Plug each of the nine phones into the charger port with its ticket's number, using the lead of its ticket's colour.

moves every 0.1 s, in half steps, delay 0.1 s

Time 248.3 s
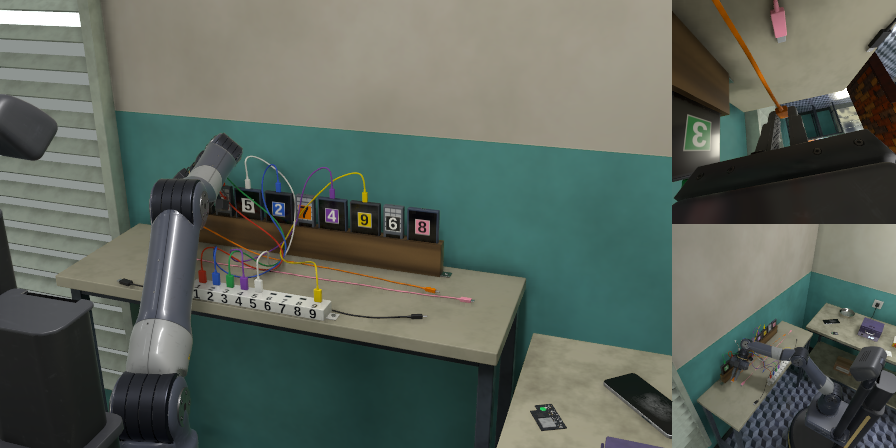C522 R396664688434572522472504404015e424627591

R513396487514494489500
R523406476518492484500
R536420466522488479500
R543446459523486476500
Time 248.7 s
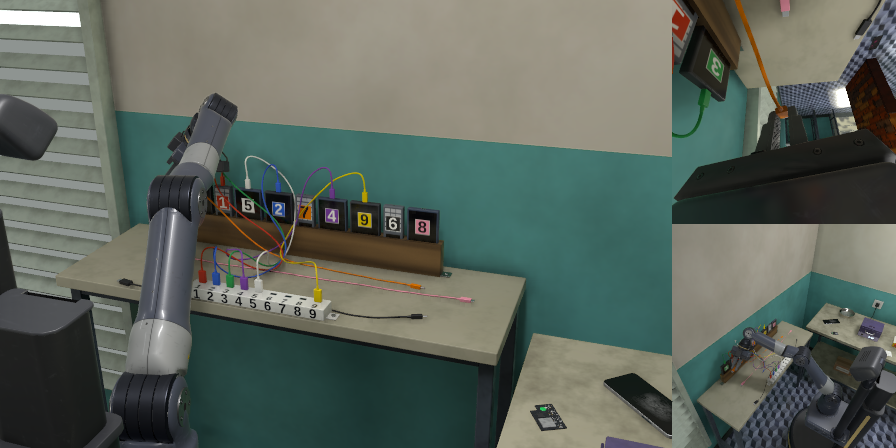C522 R401643683442576528479520404015e425623586

R551462453523486476500
R553472449522486475500
R558482446519484474500
R562488444517484473500
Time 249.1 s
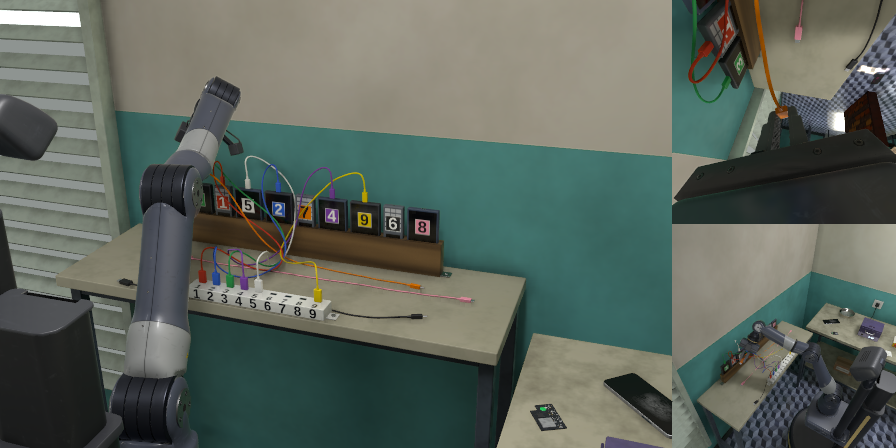C522 R412637673453581536496538408015e425613572

R562494444517484473500
R563496438517482473500
R563498438516482472500
R562502441513482471500
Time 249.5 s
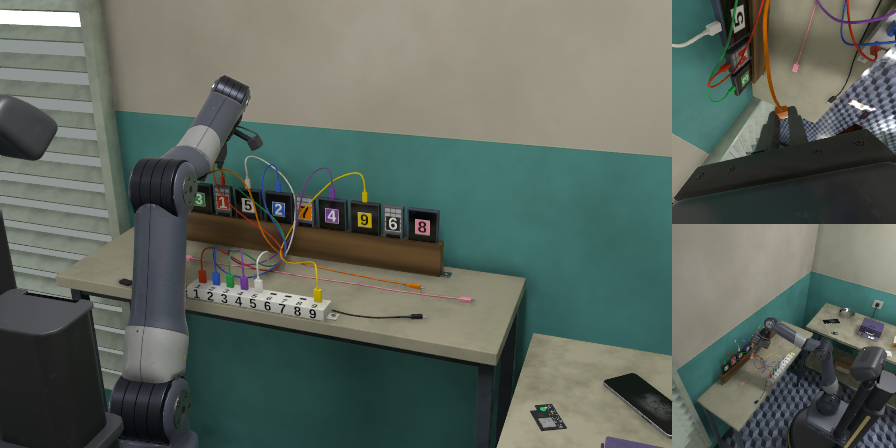C522 R424636662463584540513548413015e425608561

R561504442511482472500
R561508442511482472500
R561510439511482472500
R559512440510482470500
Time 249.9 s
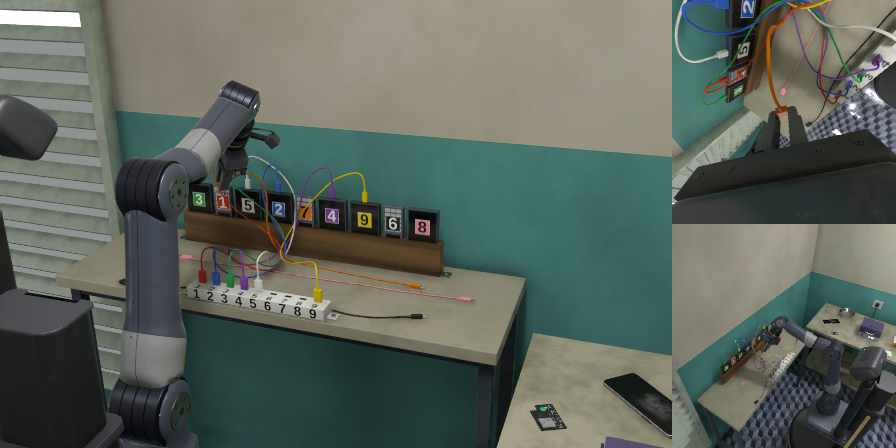C522 R439638647477587544538550422015e423603544

R557516444509482469500
R554518443507482470500
R553522444507482470500
R553526444509484469500
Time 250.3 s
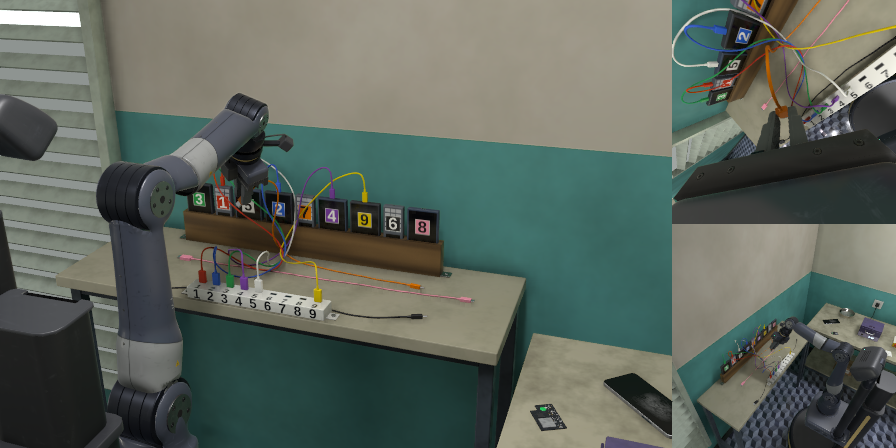C522 R451643635491587548560543433015e419601532

R549528449507484470500
R545532451507484470500
R542538453506486468500
R540542454508486467500
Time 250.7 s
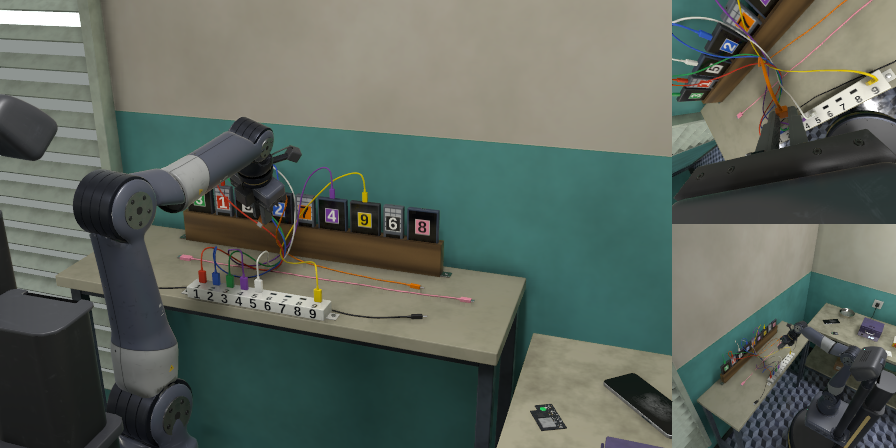C522 R461650624505585553576531443015e413601522

R535548457509486469500
R532554460509486469500
R527562467509488469500
R523572472509488469500
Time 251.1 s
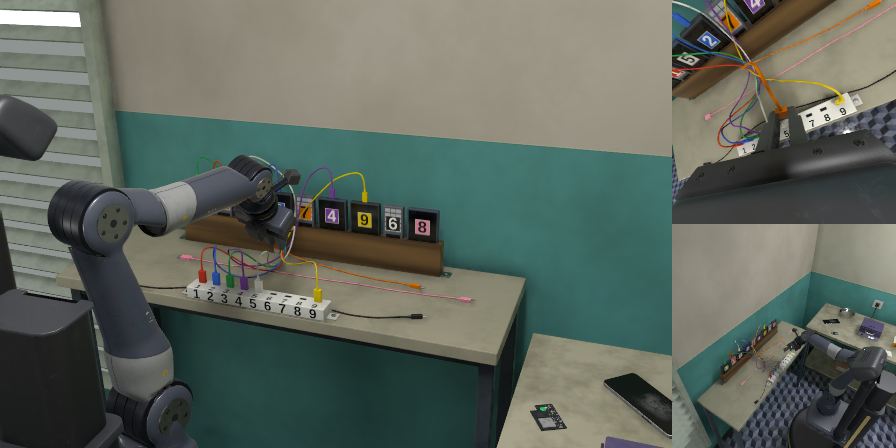C522 R468662616519578560587515453015e407602515

R515578482508488471500
R508576490508488474500
R505556501506492482500
R503536505502496492500
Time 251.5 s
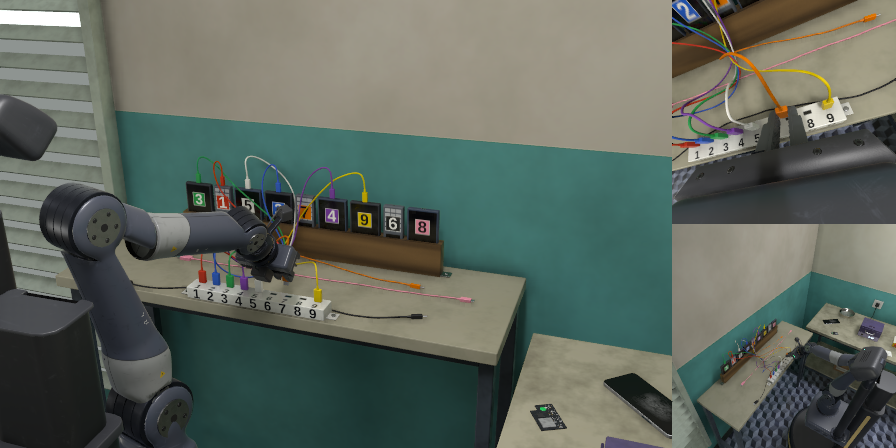C522 R471678613527570566592501461015e407602515

R503518505501498497500
hold
hold
hold
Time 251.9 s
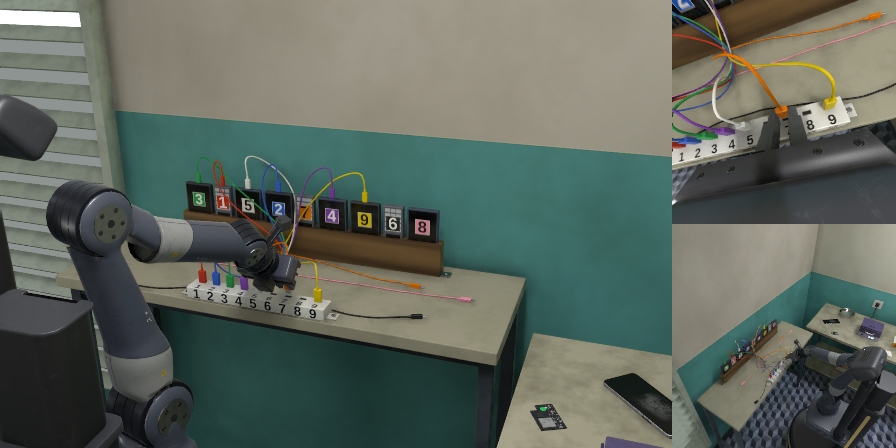C522 R471680614528569567592500462015e408602516

hold
hold
R499500503
hold
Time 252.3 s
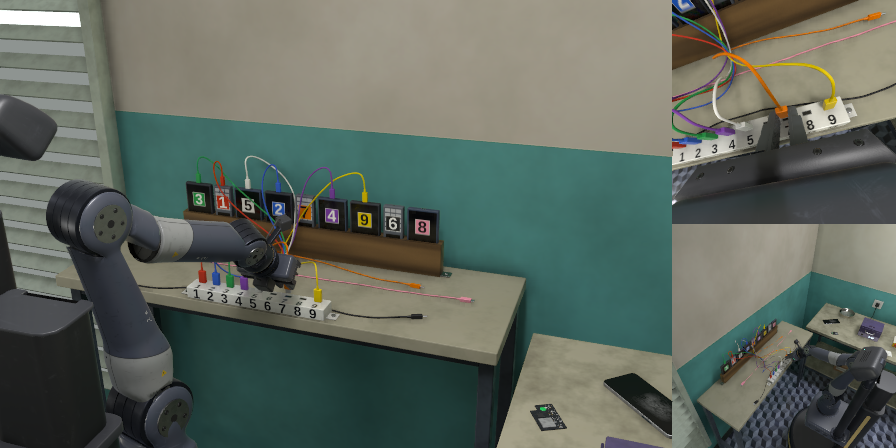C522 R471680614528569567592500462015e408602516

hold
hold
hold
hold
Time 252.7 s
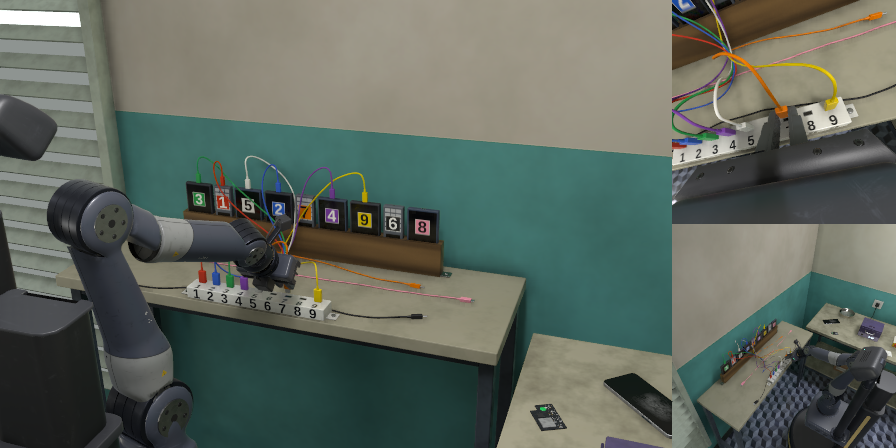C522 R471680615528569567592500462015e408602516

hold
R502506499
R501514497
R499514498
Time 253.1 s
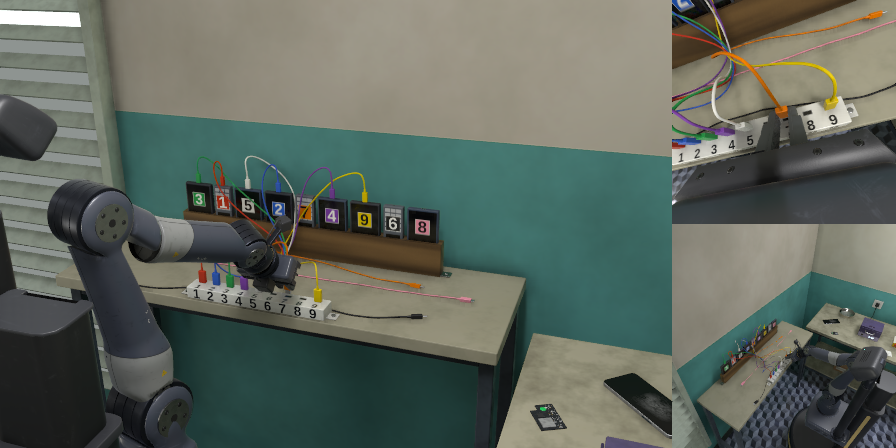C522 R471682614528569567592500462015e409602517

R500512500
R500510500
R500508500
hold
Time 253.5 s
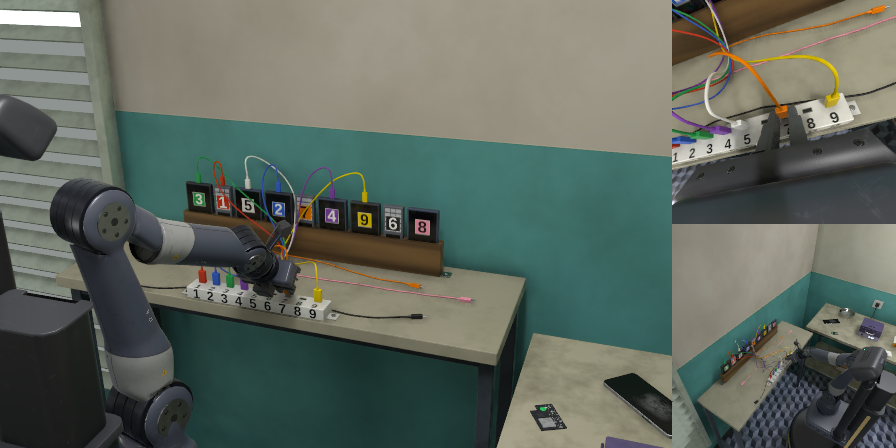C522 R471683614528569567592500462015e409602517

hold
R501514502497498502500
R501520502495498503500
R500526500495500503500
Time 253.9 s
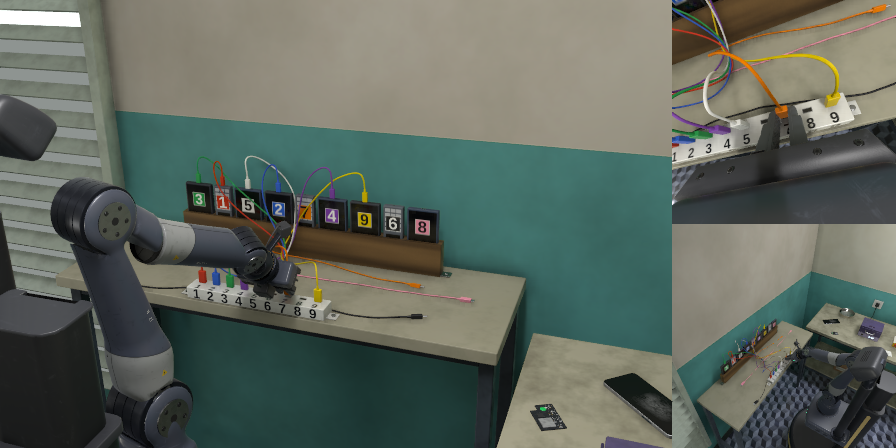C522 R471684614527569567593500463015e409602518

R500532500
R500528500495500503500
hold
R500514500495500503500
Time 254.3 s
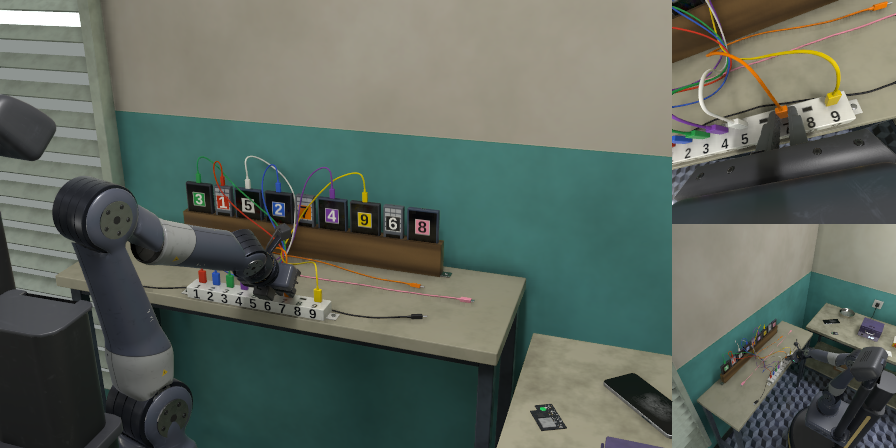C522 R471685614528569567593500462015e410602518

R500506500497500502500
R500500500498500501500
R500498500
R500496500
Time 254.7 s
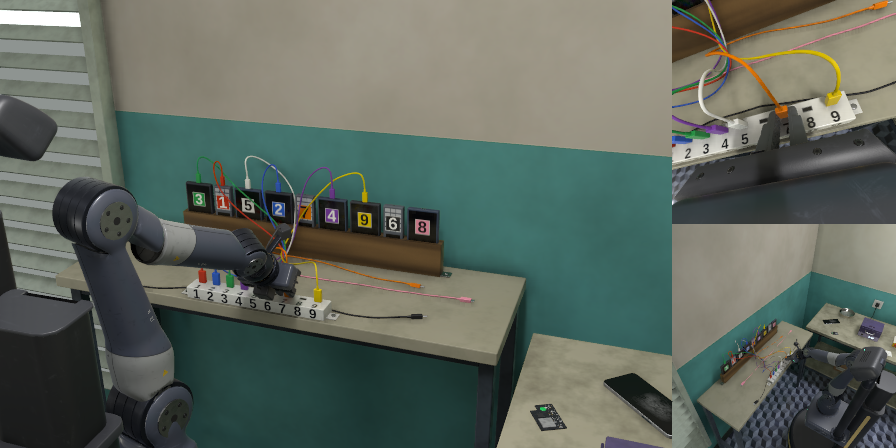C522 R471685614527569566592500462015e410602518

hold
hold
R502498499
R502498499503500501510
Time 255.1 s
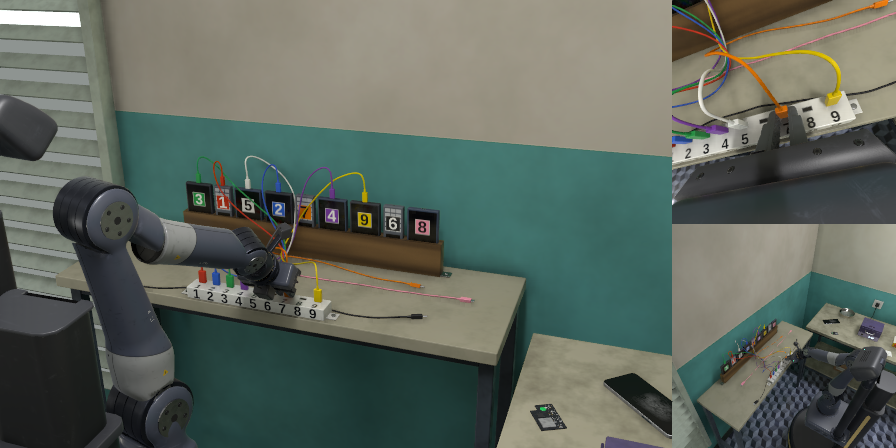C522 R471685614527570566593500462015e410602518

R500498500502500499508
R499500498500500500500
hold
hold
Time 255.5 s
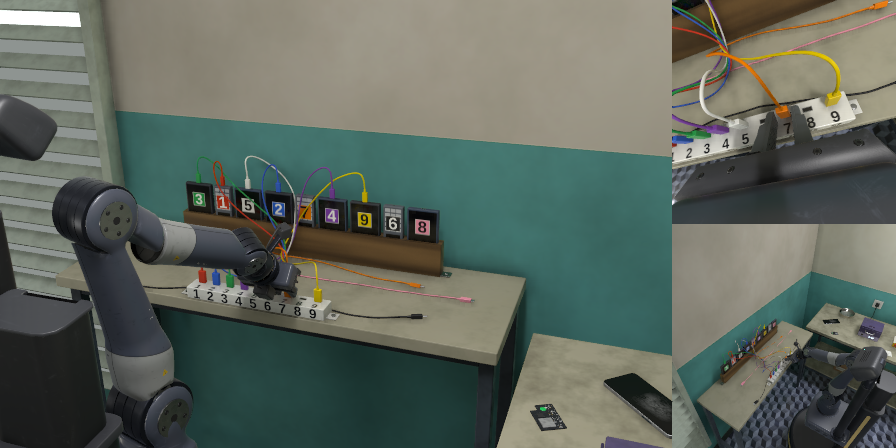C522 R471684614527569567593500462023e410602518

R498488492
R494472487499498498523
R495448489492492495500
R499428491483486492500
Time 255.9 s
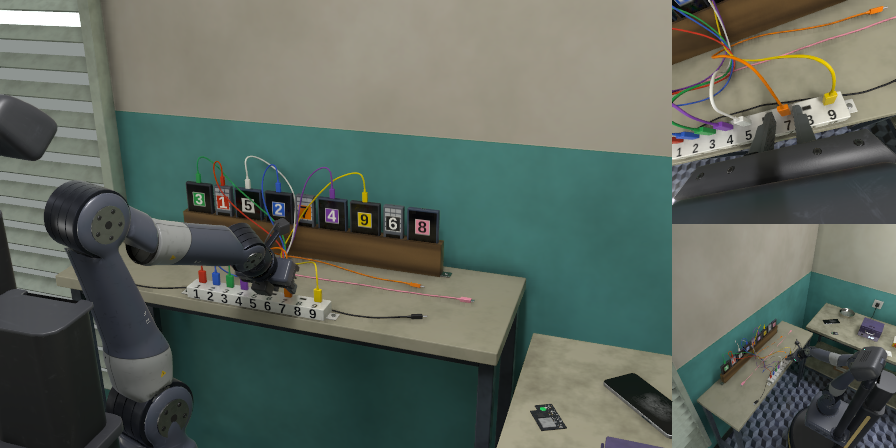C522 R470678612526571566594498465036e406603514

R509420499477484489500
R520418509473482486500
R528426516473480486500
R534434517474482485500
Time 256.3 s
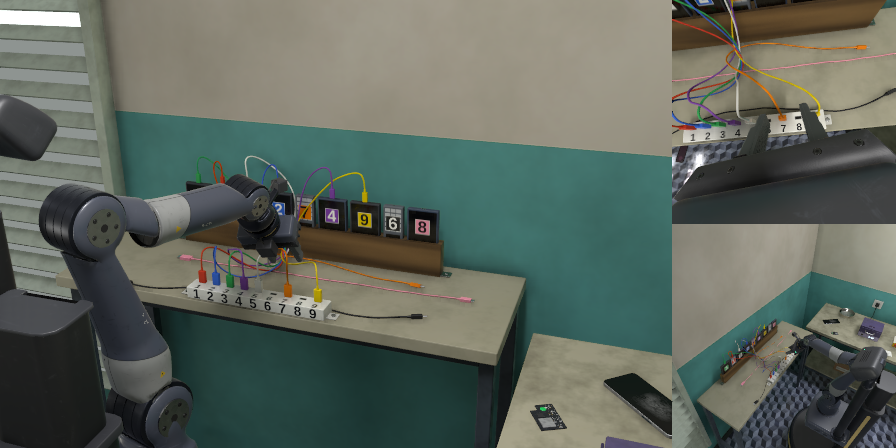C522 R473661613526580555596483480046e408602515

R537442518473482483500
R539446518473480483500
R543450521473480483500
R545456519474480485500
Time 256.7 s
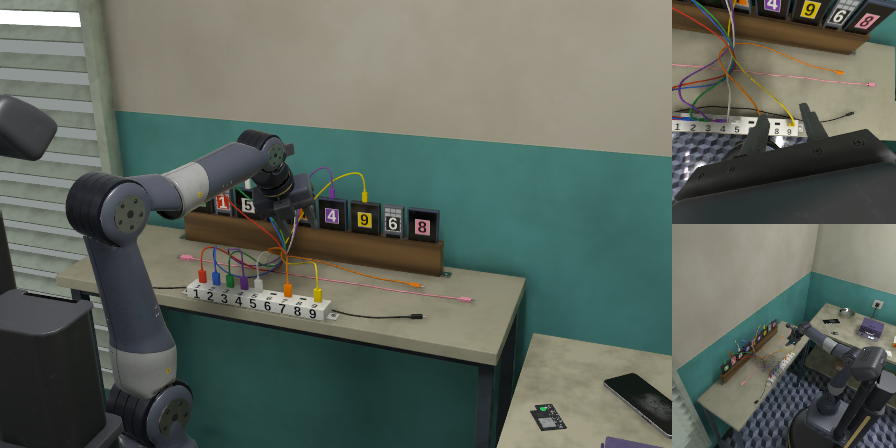C522 R482648617529586541595469499046e415601525

R548460517474478485500
R550466516476480484500
R549472519476480484500
R549474519476478484500
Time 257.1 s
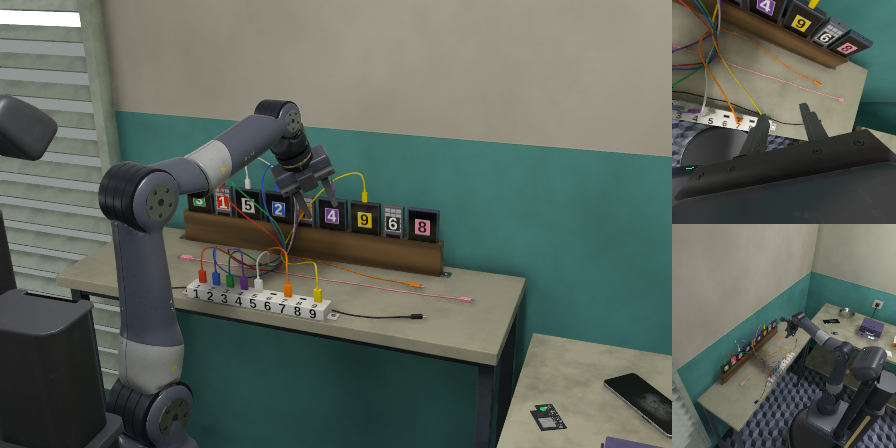C522 R491641621533589531590461518046e422601534

R551480518474478485500
R550484516474478485500
R551490518474478485500
R551494518474478485500
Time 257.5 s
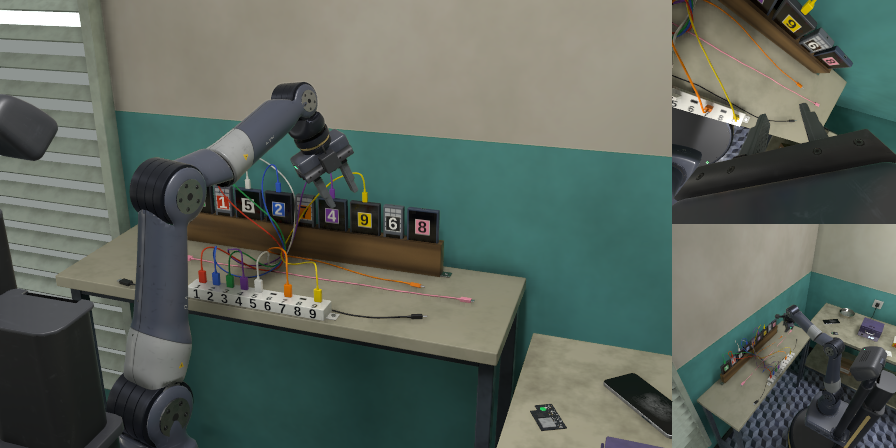C522 R502637625539590519580457541046e430604546

R550500516476480487500
R552504515474480485500
R550510516473480486500
R547514516473480486500
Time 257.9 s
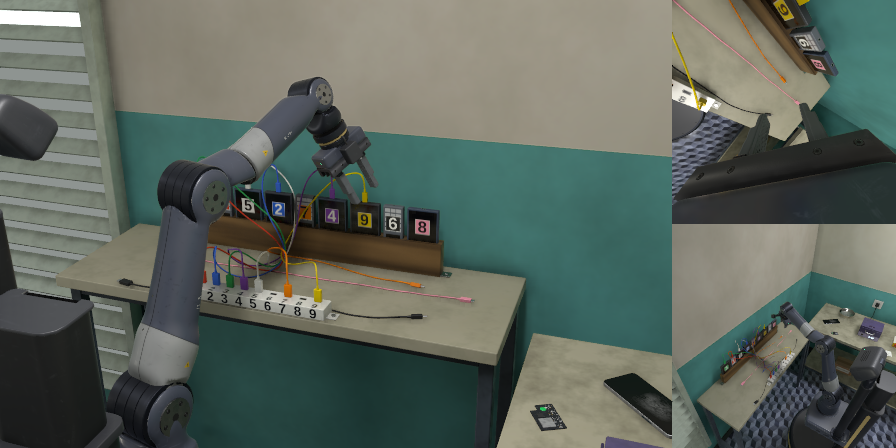C522 R515638629546588506566460563046e440610560

R547522516473480486500
R546530514472480489500
R543538513472480489500
R540546511471482487500
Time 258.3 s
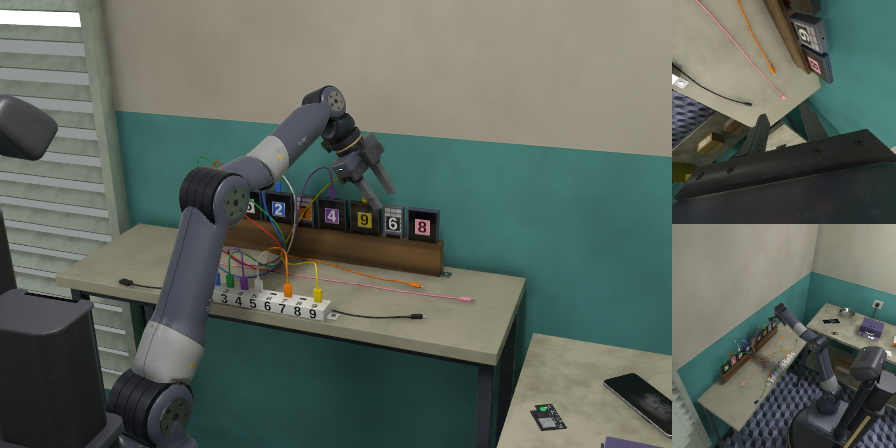C522 R525644633554584495552471580046e446616569

R535558511471482487500
R532570511471482487500
R526582508470484490500
R518590506471486492500
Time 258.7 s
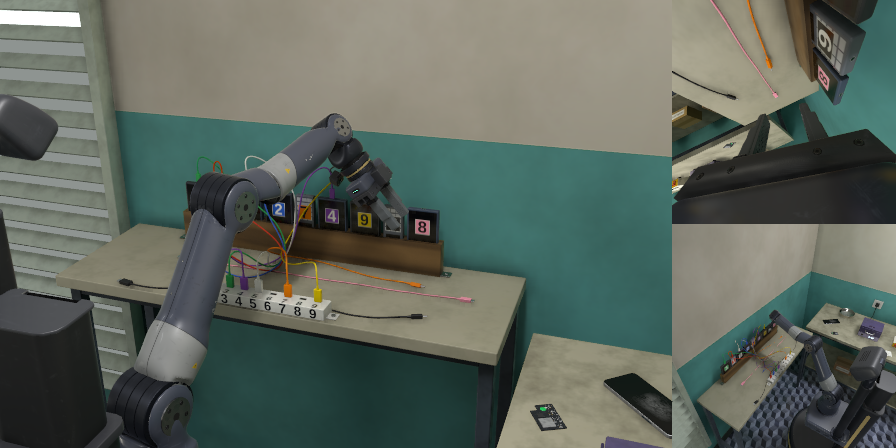C522 R532660635562577484539487591046e449621575

R510594501477486493500
R503586498482488494500
R501562497489494497500
R501538497495498499500
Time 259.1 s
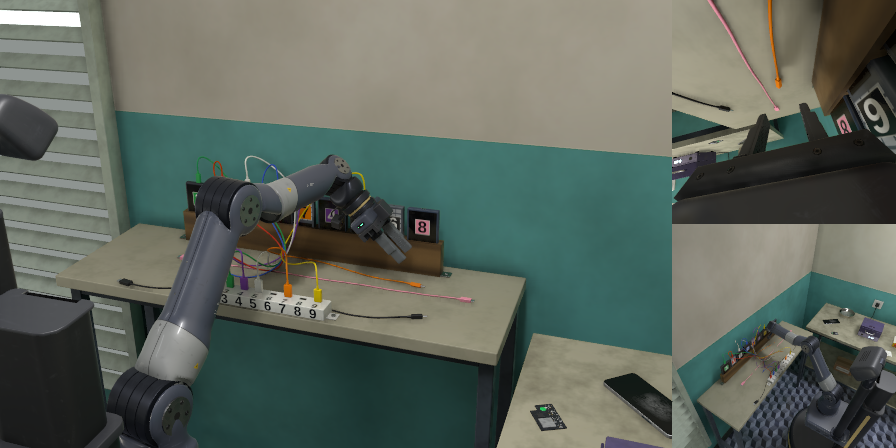C522 R534678636567571479531499595046e449623578

R501516497497498499500
hold
hold
hold
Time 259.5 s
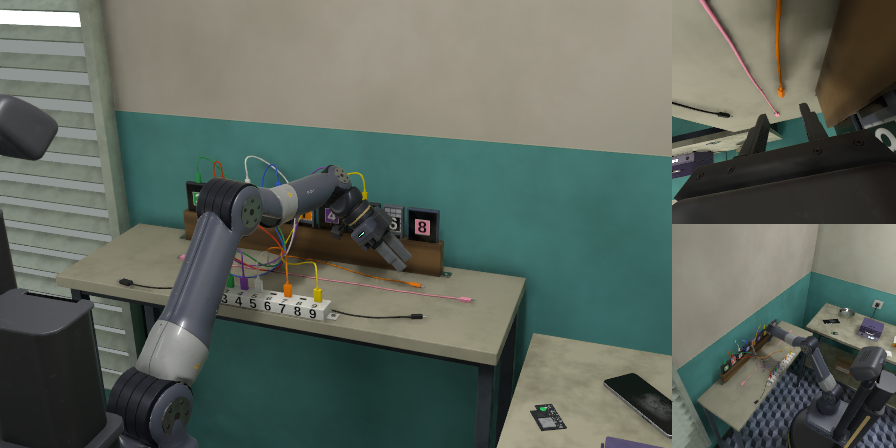C522 R534681636567571478530500595046e450624578

hold
R500498496
hold
hold
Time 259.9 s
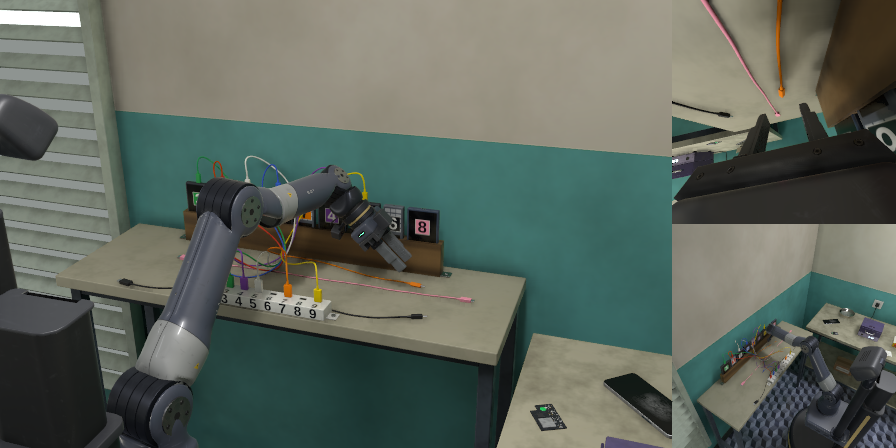C522 R534680635567571478530500595046e450624578

R499498498
hold
hold
R505508497500500500474
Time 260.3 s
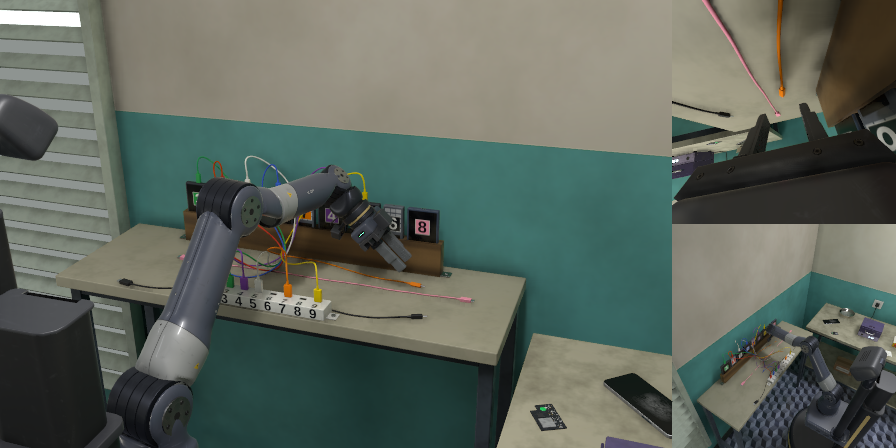C522 R534680635567571478530500595046e450624578

R513518494
R523532491500498500500
R527540490
R519534493
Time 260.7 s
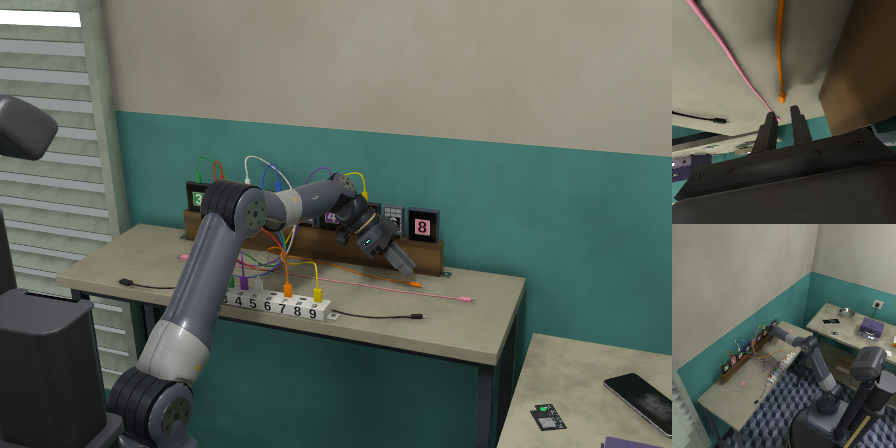C522 R538687634567571479530500596020e452626579

R510526496
R503518498502498499500
R501514497
R498506497
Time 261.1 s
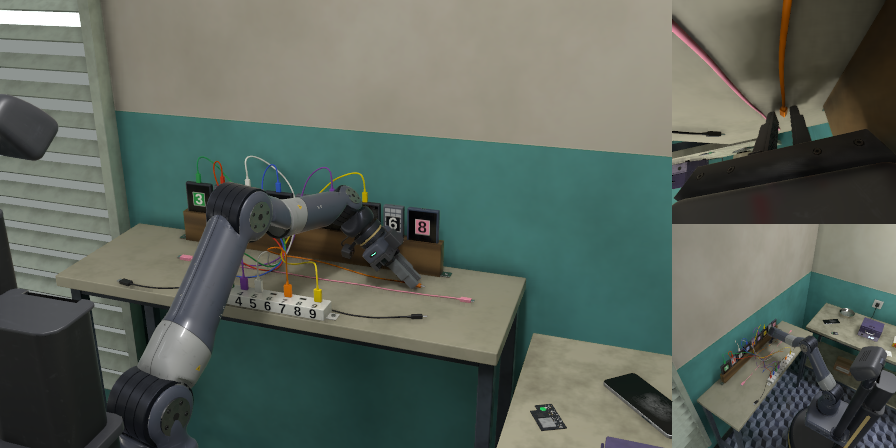C522 R540692634568571480529500596020e453627579

R499502498
hold
R499500498500500500480
hold
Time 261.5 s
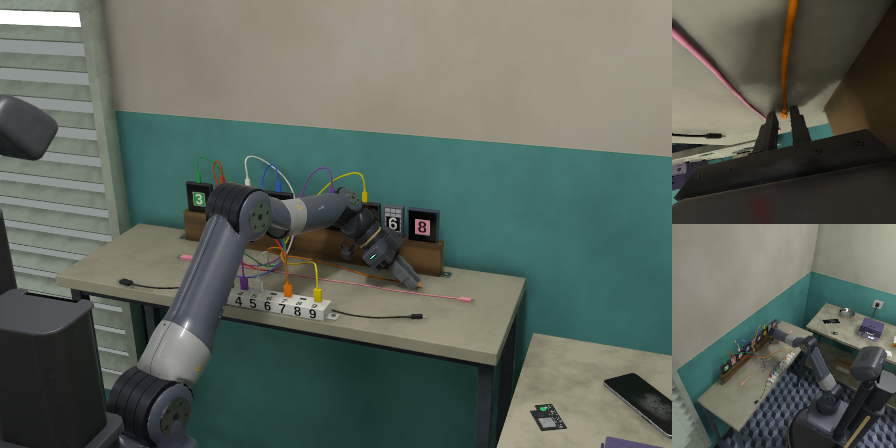C522 R540692634568571480529500596018e453626579

hold
hold
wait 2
R499488498
R501470497
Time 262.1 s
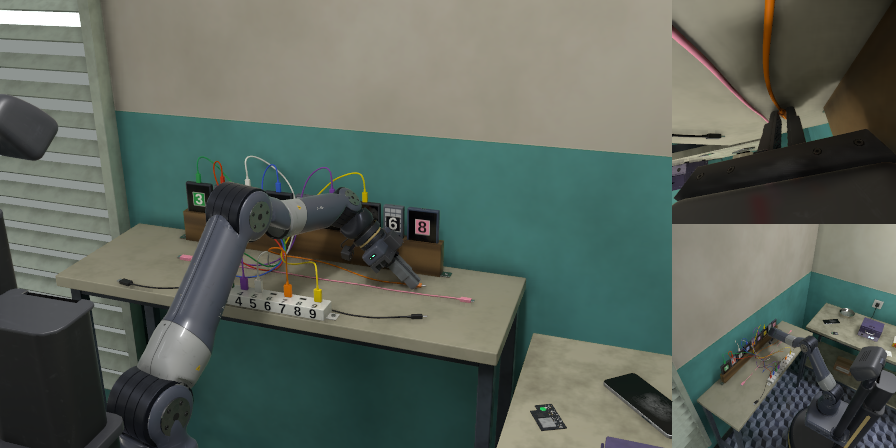C522 R540692634568571480529500596011e453626579

R501442497501502502500
R499420498504502502500
R497404499508504502500
R496398500514508503500
